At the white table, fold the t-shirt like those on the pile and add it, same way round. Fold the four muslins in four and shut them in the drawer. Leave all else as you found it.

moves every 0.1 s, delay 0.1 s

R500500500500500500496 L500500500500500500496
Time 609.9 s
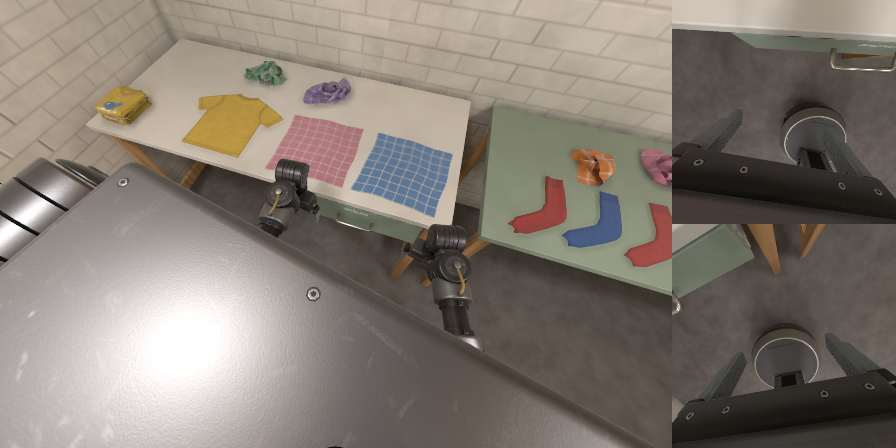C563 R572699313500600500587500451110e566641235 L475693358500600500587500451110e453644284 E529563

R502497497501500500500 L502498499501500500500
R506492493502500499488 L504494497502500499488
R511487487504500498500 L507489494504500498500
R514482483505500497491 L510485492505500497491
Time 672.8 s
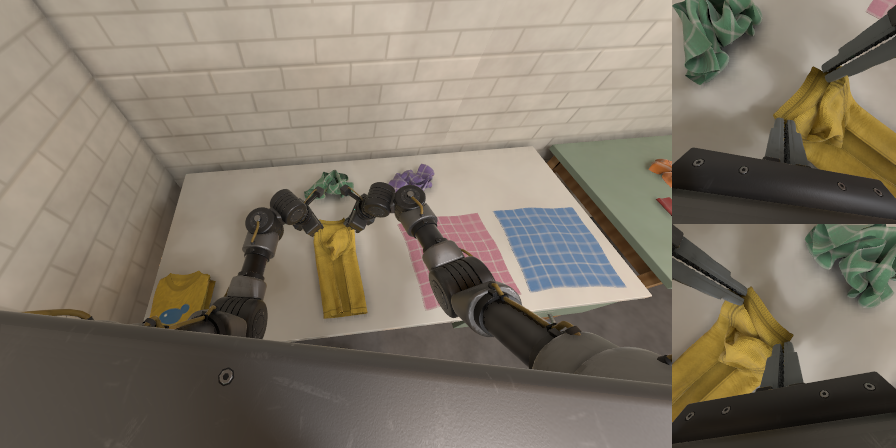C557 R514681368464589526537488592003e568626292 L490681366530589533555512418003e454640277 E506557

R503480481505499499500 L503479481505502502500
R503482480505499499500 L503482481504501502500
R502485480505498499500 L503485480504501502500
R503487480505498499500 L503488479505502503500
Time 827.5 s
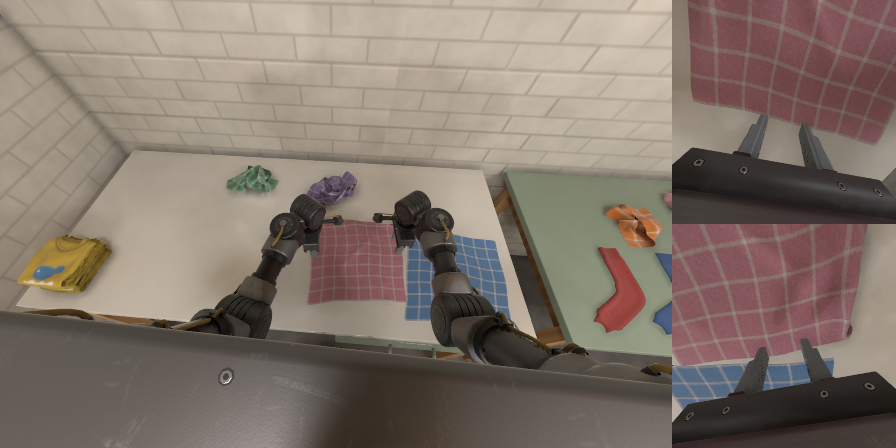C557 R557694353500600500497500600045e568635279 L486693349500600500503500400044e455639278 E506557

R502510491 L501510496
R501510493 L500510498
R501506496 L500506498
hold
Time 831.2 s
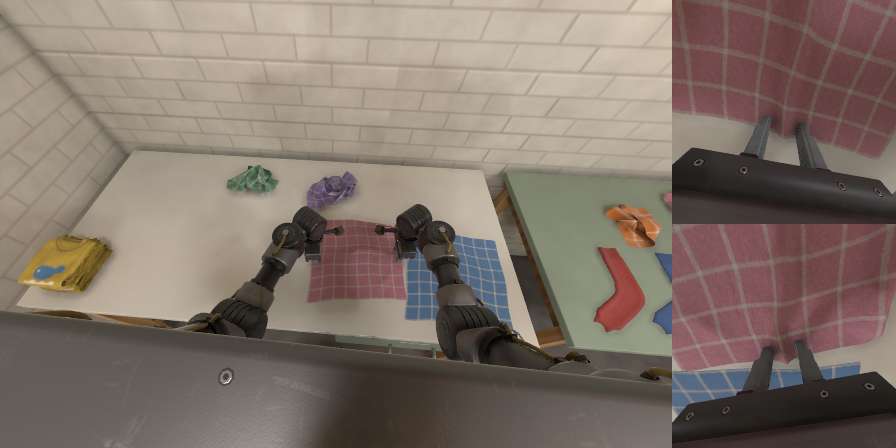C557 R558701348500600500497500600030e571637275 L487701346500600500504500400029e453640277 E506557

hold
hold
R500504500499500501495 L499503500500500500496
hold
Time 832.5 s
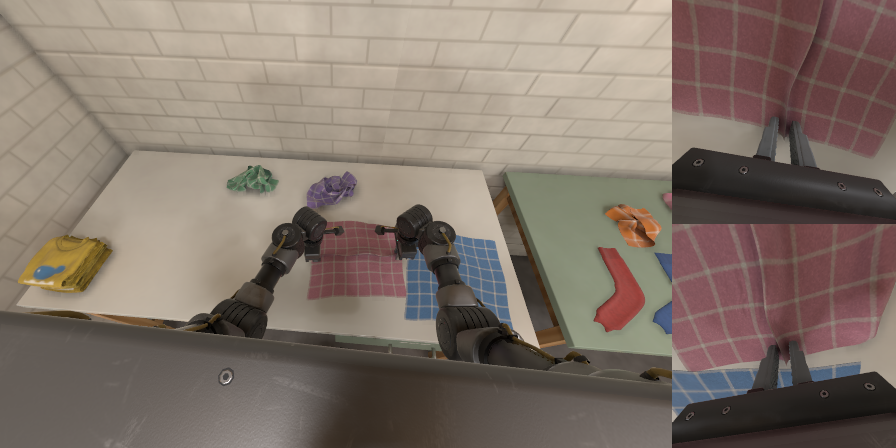C557 R558701348500600500497500600016e571637275 L487701346500600501504501400017e453640277 E506557

hold
R500503500500500500496 L500504501500500500495
hold
R500504500
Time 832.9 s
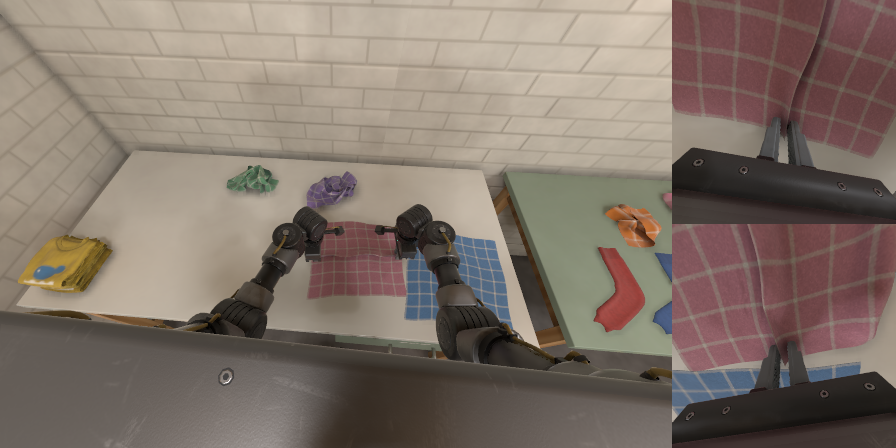C557 R558701348500600500497500600012e571637275 L487701346500600501504501400012e453640277 E506557

hold
R500504500500500500496 L499503500500500500497
L499504500500500500497
hold
hold
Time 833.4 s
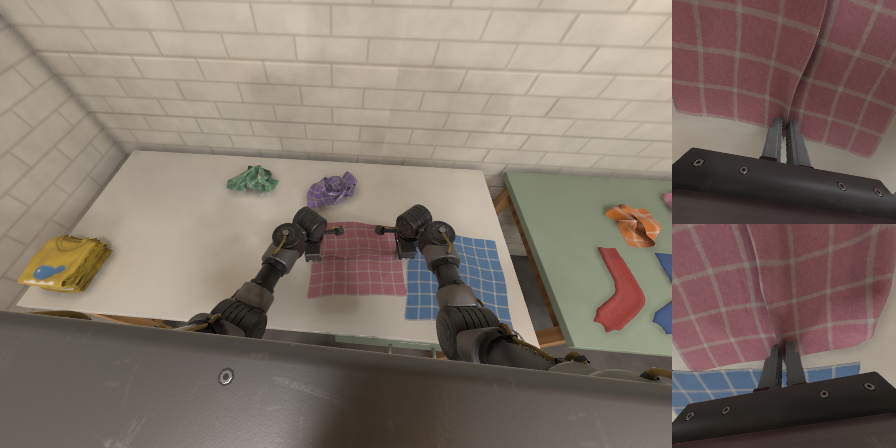C557 R558701348500600500497500600007e571637275 L487701346500600501504501400008e453640277 E506557

R500504500499500500497 L499504500500500500497
hold
R500504500500500501505 L499504500499500500505
hold
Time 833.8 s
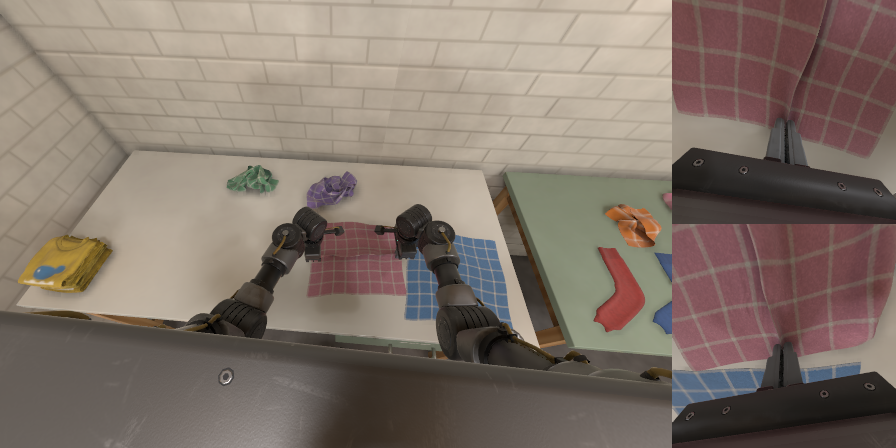C557 R558701348500600500497500600002e571637275 L487701346500600501504501400002e453640277 E506557

R500504500500500500495 L500504500500500500495
hold
R500503500 L499504500
hold
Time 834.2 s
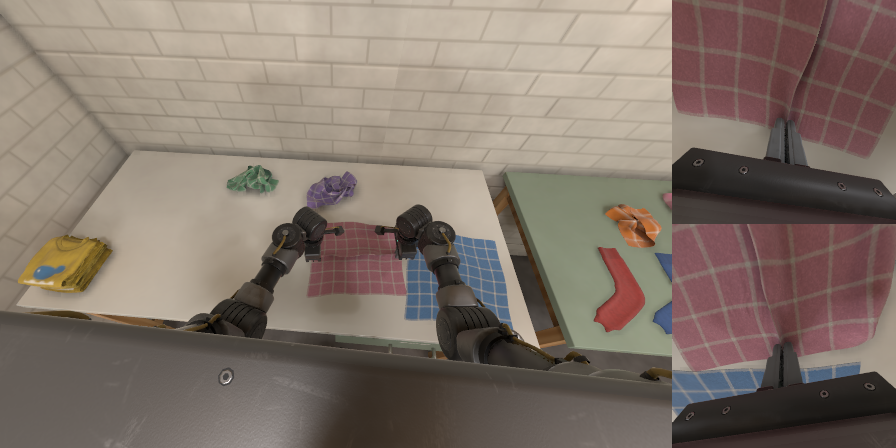C557 R558701348500600500497500600002e571637275 L487701346500600501504501400002e453640277 E506557

R500504500
hold
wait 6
R500499500500501500500 L499500500500501501500
R501494500501501500500 L499495500501501501500
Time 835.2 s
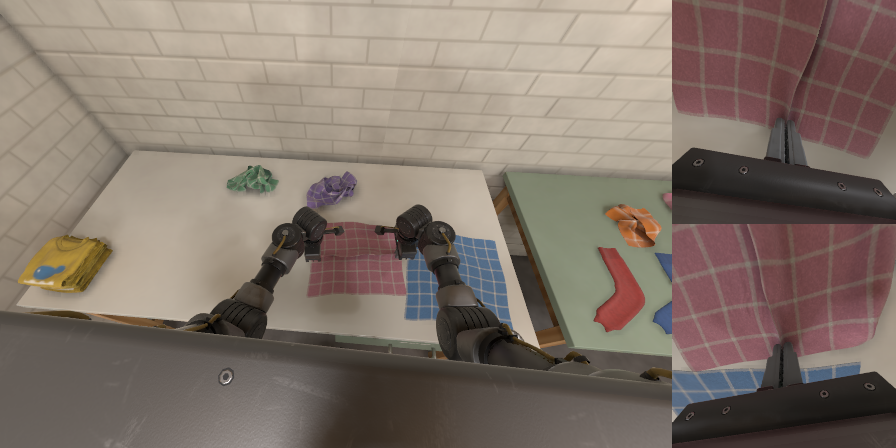C557 R558701347500600500497500600002e570637274 L486701346500600501503501400002e453640277 E506557

R500487500503501500500 L500487501503501500500
R500482499505501500500 L500481500504501500500
R499479498505501500500 L499478500505501500500
R500477498505501500500 L498477500505501500500
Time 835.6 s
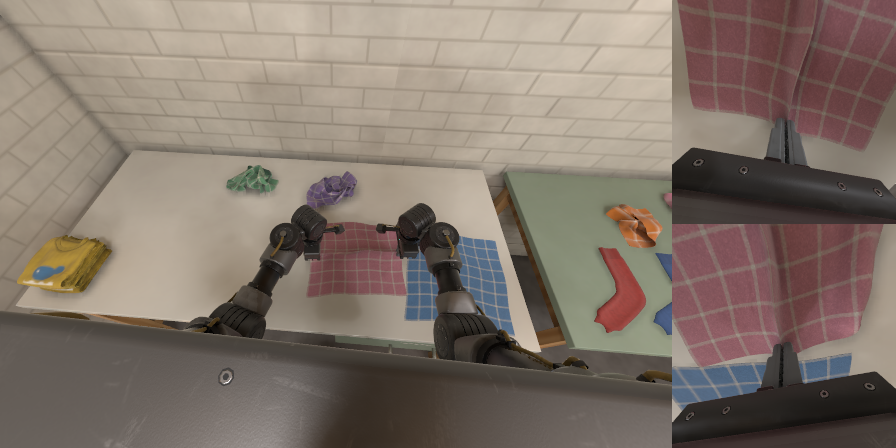C557 R559695347500600505498495600002e569638271 L486695346500600505502505400002e452641274 E506557

R499478498506502500500 L498478501506502500500
R499478499506502500500 L498478502506502501500
R498478498506502500500 L498477503506502501500
R497477498506502500500 L497477503506502500500
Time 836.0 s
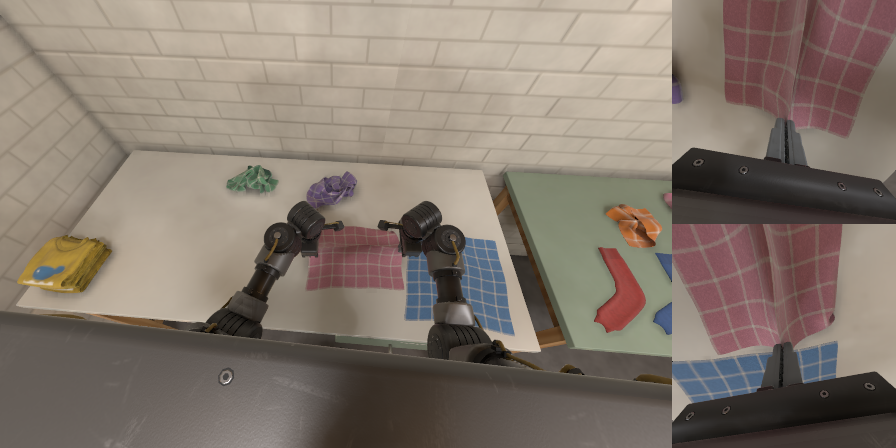C557 R558684346500599515501485599002e565640265 L485684346499599515499515401002e450642271 E506557

R495477496507502500500 L496478504507502499500
R494477497507502500500 L495478504507502500500
R494478497507502500500 L495478504507503500500
R495478497506503500500 L495478504506503500500
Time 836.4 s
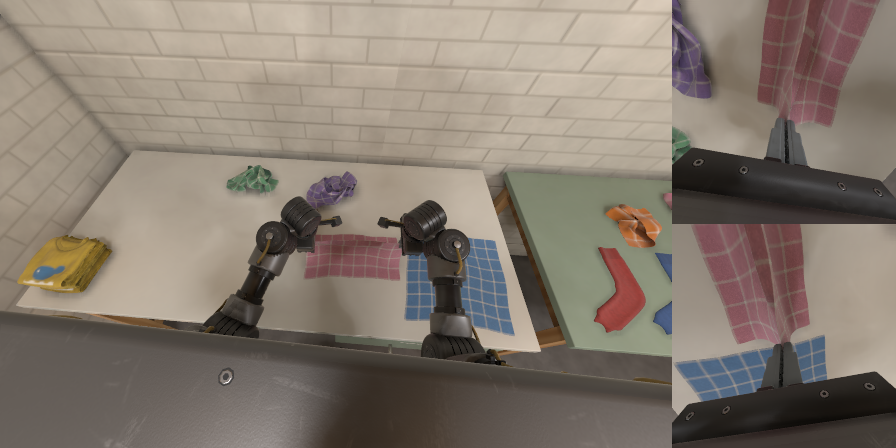C557 R556675345500597524504476597002e561642260 L484675348501597524496524403002e448643270 E506557

R495478498507503499500 L495478504507502500500
R494478498508502499500 L495477503508502500500
R494479498507502499500 L494479503508502499500
R494481498507502500500 L494481503507502499500
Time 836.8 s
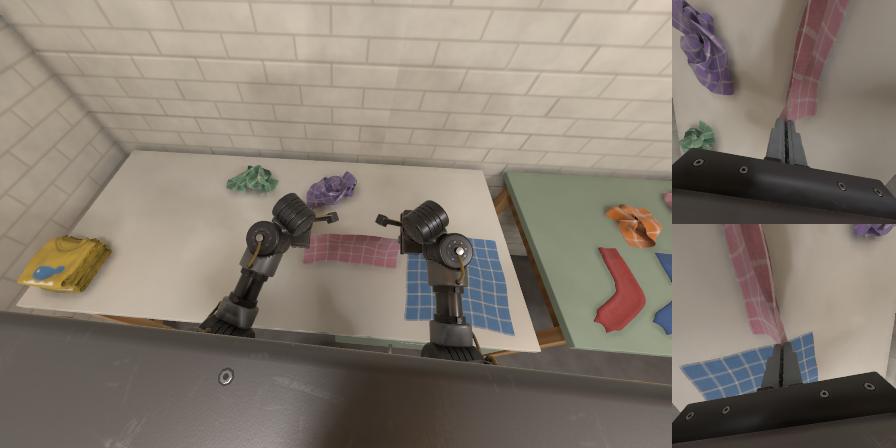C557 R553665344503594534507466594002e561643257 L481666349502594535493535406002e446643268 E506557

R495485499505502500500 L494485502505502500500
R497489500504501500500 L496489502504501500500
R498494500 L498494501
hold
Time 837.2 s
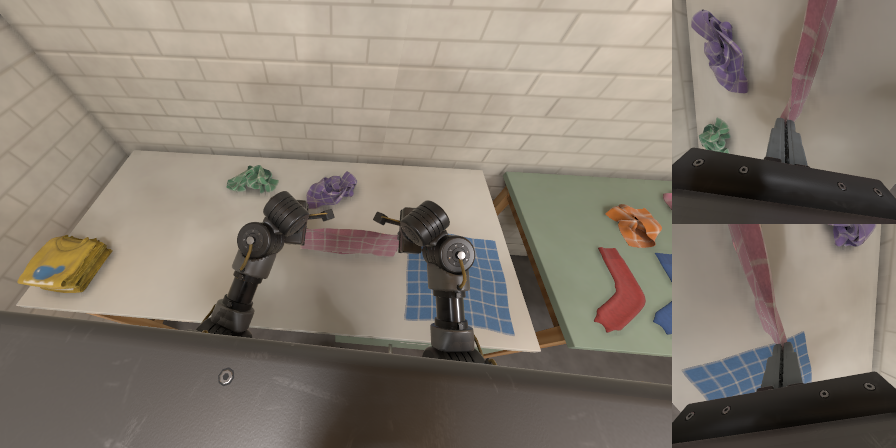C557 R552661344503592540509460591002e562643256 L480661350503592540492540409002e445643268 E506557

hold
hold
hold
hold
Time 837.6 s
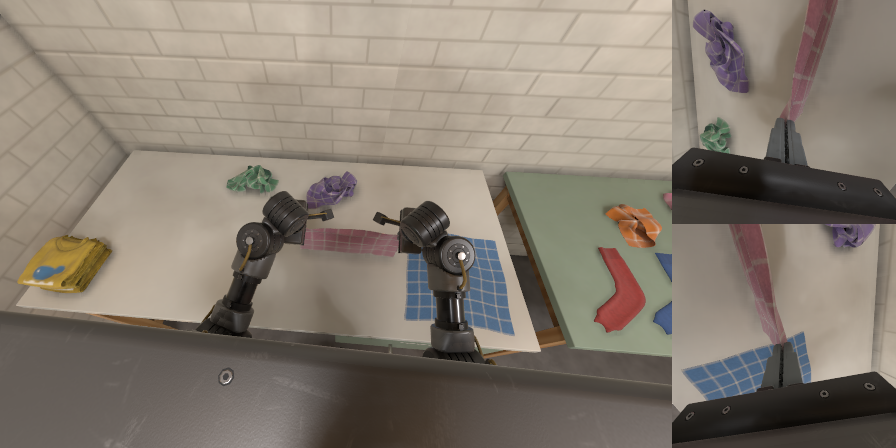C557 R552661344503592540509460591002e562643256 L480661350503592540492540409002e445643268 E506557

hold
hold
hold
hold
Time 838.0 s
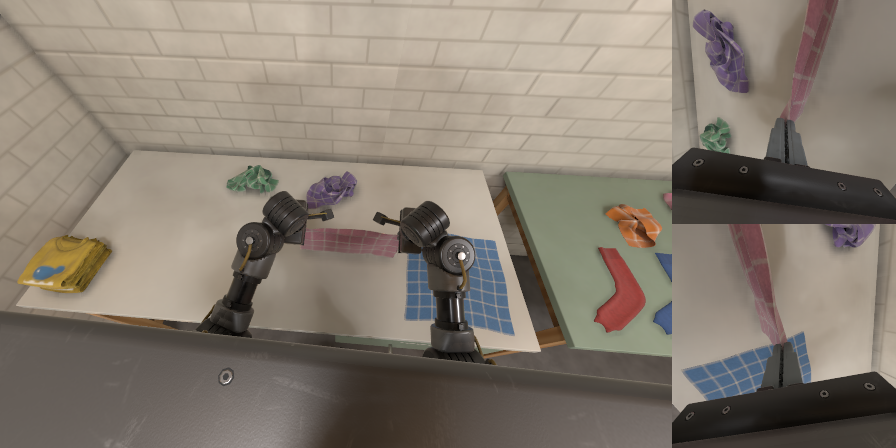C557 R552661344503592540509460591002e562643256 L480661350503592540492540409002e445643268 E506557

hold
hold
hold
hold
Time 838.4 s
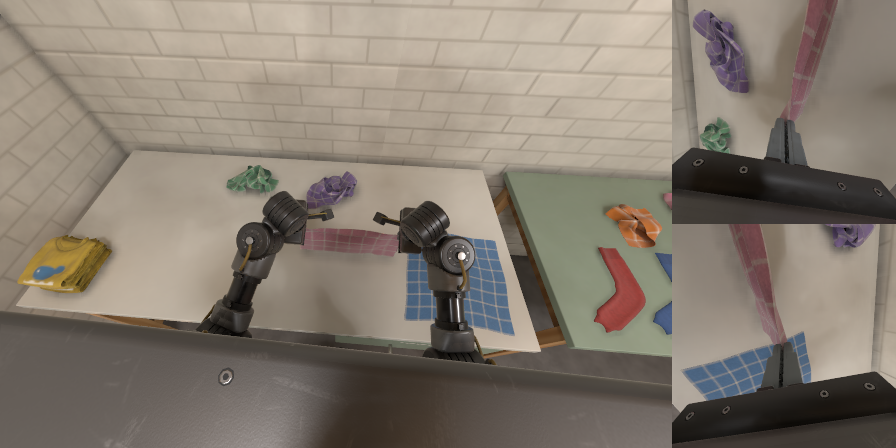C557 R552661344503592540509460591002e562643256 L480661350503592540492540409002e445643268 E506557

hold
hold
hold
hold
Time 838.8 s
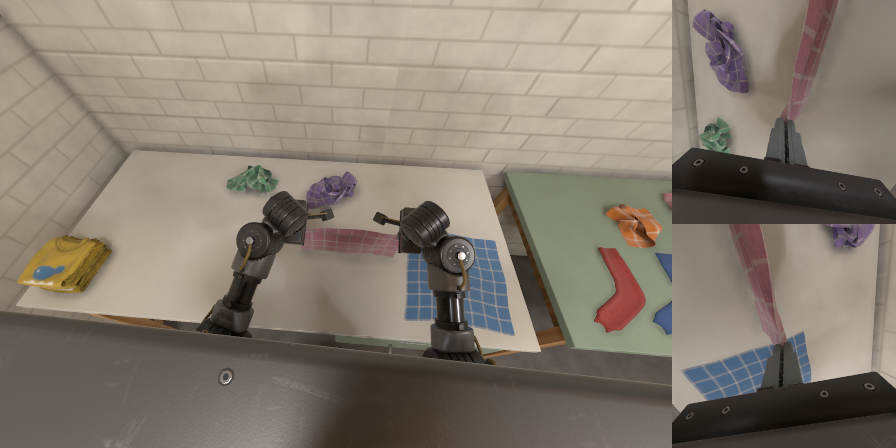C557 R552661344503592540509460591002e562643256 L480661350503592540492540409002e445643268 E506557

hold
R500502497501500500500 L500502497501500500500
R499505493502500500500 L500505493
R499509489502500500500 L499508489502500500500
R499511486503500499500 L499510486503501499500
R499512483503500499500 L498512483503500499500
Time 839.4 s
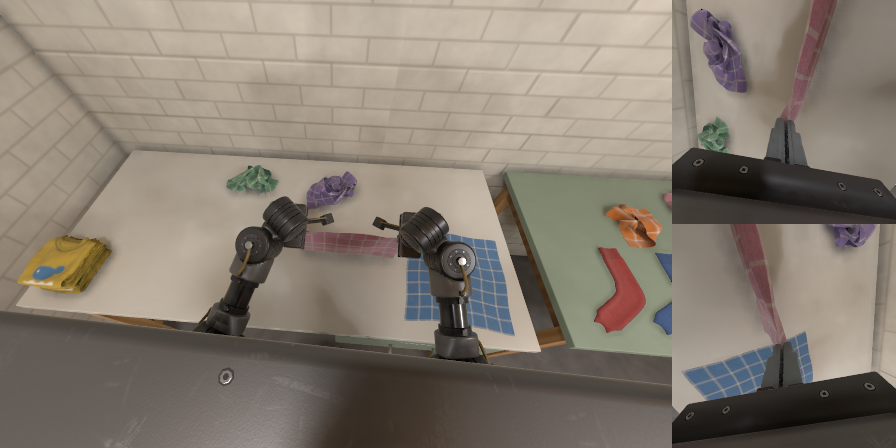C557 R552663341503591541509459591002e565644253 L480663348503591541492541409002e442644266 E506557

R499512482503499500500 L498512482503500499500
R498512481503499500500 L498512481504500500500
R498511481504500500500 L498512481504500500500
R498511481504500500500 L498511482504500499500
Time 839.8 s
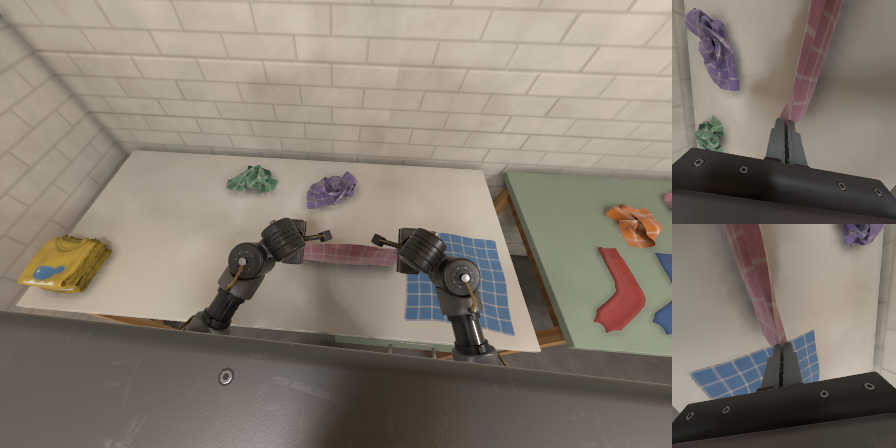C557 R551668333505588546508453588002e583644245 L479668339503588547492547412002e423643263 E506557

R498512482504500500500 L500511482503501499500
R497513482504499500500 L500512481503501499500
R497513483504499500500 L500513482503500499500
R497514483503499501500 L499514483504500499500
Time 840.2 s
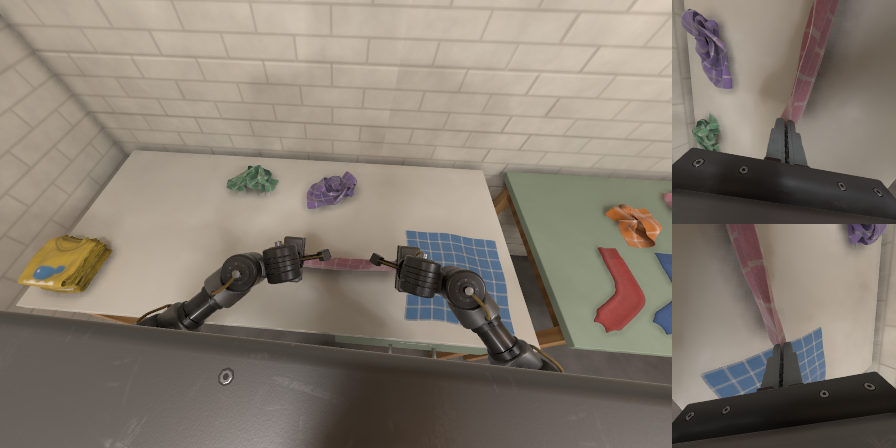C557 R550673325505585552507448585002e608636255 L478673331504586551492552415002e405635274 E506557

R497515483503500501500 L499515483503501499500
R498516483503500500500e518461560 L498515483503501500500
R500516483503500500500e502464558 L499516482502500500500
R499516482503500500500e491469553 L498516483503500500500
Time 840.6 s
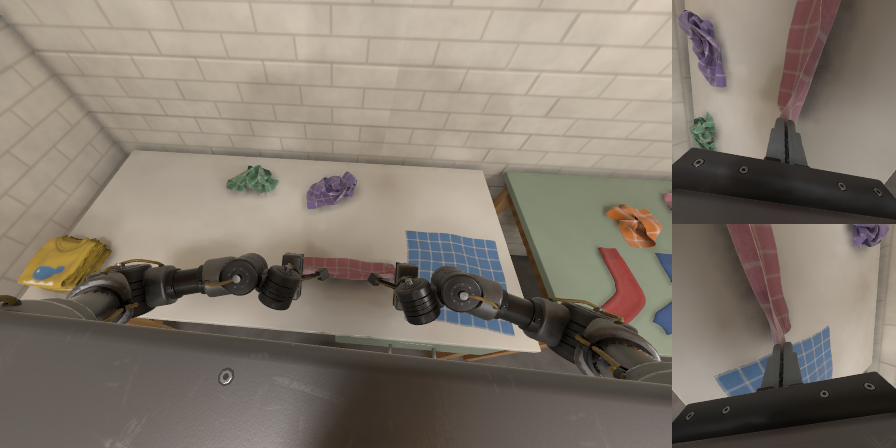C557 R549678318505583556507444582002e618622273 L478678324505583555492556417002e400622294 E506557

R500516483503500499500e484474546 L499516482503500500500
R500516485503500499500e478482536 L498515484504500500500
R499516485503500499500e475490527 L498516484503500500500
R499515484503500499500e474496519 L498515484503500500500
